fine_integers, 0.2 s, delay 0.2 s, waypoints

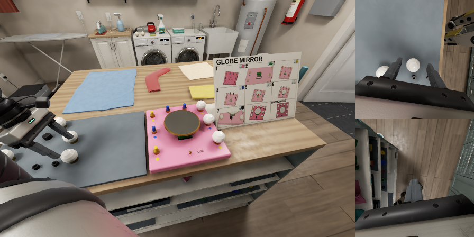R 271 -401 1012, 15 -9 -98, -50 -87 0, 0. L 164 484 1001, 18 -30 -94, -86 -51 0, 65. Base. Head 28 43. Camera 113 39 1352, 65 34 -68, 47 -88 0
27133,-40064,101221,29828,-7945,2661,0,16387,48413,100105,25440,-14580,4589,6453,0,0,0,4888,7490

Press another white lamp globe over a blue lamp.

27138,-40059,101222,29827,-7947,2656,0,15862,48772,99172,25434,-14648,4547,6453,0,1,-9,4888,7490
